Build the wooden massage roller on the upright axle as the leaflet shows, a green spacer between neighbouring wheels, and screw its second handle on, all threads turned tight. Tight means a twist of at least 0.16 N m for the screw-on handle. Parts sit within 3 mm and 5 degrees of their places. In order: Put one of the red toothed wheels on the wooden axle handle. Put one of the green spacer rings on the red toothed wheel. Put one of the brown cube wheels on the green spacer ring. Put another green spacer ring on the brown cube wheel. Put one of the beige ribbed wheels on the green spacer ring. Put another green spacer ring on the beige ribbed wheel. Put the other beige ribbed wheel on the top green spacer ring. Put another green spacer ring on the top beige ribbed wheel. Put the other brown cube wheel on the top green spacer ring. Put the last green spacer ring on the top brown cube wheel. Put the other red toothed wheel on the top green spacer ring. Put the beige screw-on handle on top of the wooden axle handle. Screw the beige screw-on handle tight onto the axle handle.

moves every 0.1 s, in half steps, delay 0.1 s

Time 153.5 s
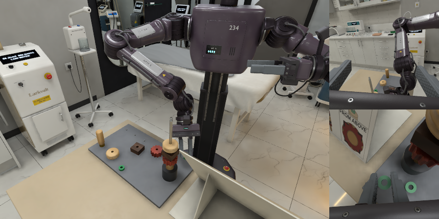C533 R519645390505583445400500491021e449551450 L556550385405507530530521593110e673567423

R493392504500506500500e495450503
R491392504499508502500e500448500 Le497502497
R491392504501508502500e504446499
R489392501502506501500e503442505
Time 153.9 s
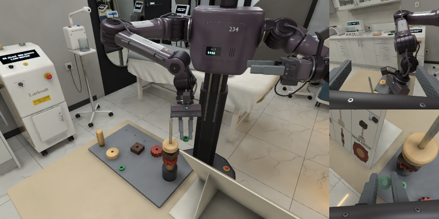C533 R517622390502583444400500496021e447540452 L556551385405507530530521593110e673568422

R487394501500506500500e501446513
R483394495500506500500e501436519
R471400486500506500500e501424532
R463412471500506500500e501434534
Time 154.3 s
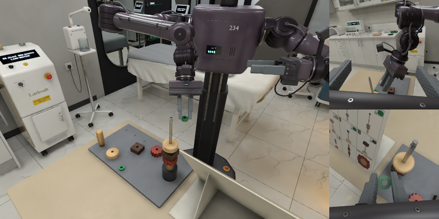C533 R514598390500583445400500501021e447527455 L556550385405507530530521593110e673567423

R458448459500506500500e498472520
R455484452e498502506
R464504459500502500500
R477506473
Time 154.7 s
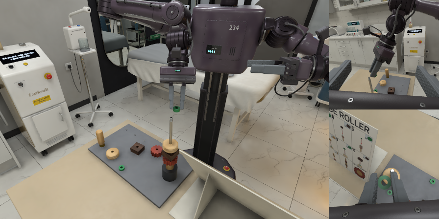C533 R505586381497583445400500505021e447519460 L556550385405507530530521593110e673567423

R491502489
hold
hold
hold
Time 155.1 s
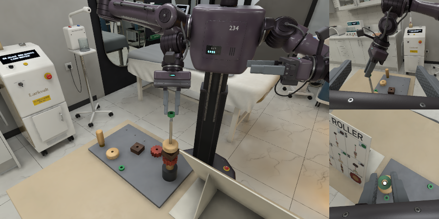C533 R502587377497583445400500505021e446520460 L556550385405507530530521593110e673568423

R499506502
R499512502
R499518504
R499522504
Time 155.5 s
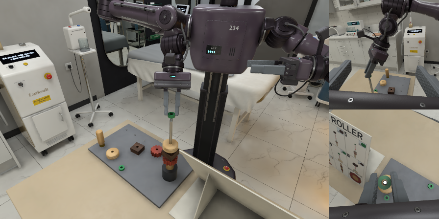C533 R502589377497583445400500505021e446521460 L556551385405507530530521593110e673568423

R501526504
R501532502
R499542502
R499552502
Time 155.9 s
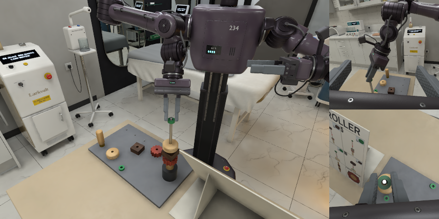C533 R502595377497583445400500505021e446524459 L556550385405507530530521593110e673568423

R499564504e502526486
R499568504e501524488
R499558502
R499544502
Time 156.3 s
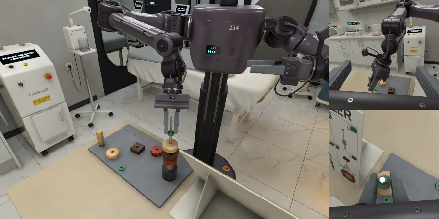C533 R502609377497583445400500505021e446529457 L556550385405507530530521593110e673567423

R499530504
R499520504500500500514
R499510502
R499502502
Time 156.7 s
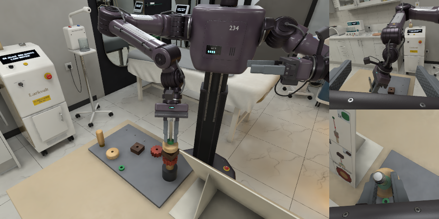C533 R502616377497583445400500505021e446533455 L556550385405507530530521593110e673568423

hold
hold
hold
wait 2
R499492525500502500534
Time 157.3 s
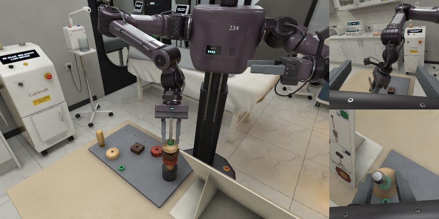C533 R502617377497583445400500505035e446533455 L556550385405507530530521593110e673568423

R493488548
R474488563498508499500
R449494571498514499500
R428510563500518500500
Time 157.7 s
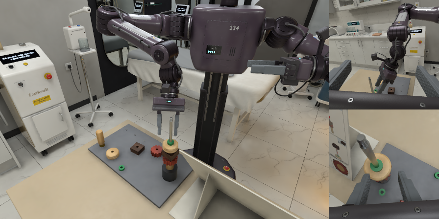C533 R498615388495583445400500510054e442533462 L556550385405507530530521593110e673568423

R412526548500520500500e469522581
R407538536500518500500e473524580
R406544530500518500500e480526578
R407548526499518502500
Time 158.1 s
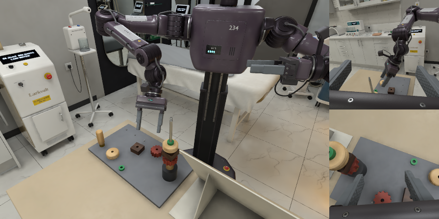C533 R479621397487583446403500524069e435537481 L556550385405507530530521593110e673567423

R410550522499518502500
R412554519498520499500
R414558517498520499500
R417562516500518500500
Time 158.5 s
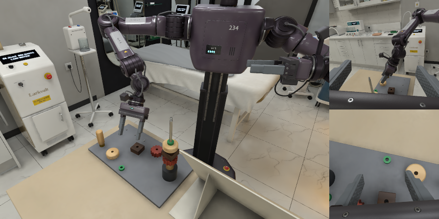C533 R458634402479583448408500538069e433543495 L556550385405507530530521593110e673567423

R421562513500518500500
R435560509498516501500e502516492
R453554503498514501500e501520484
R470540502
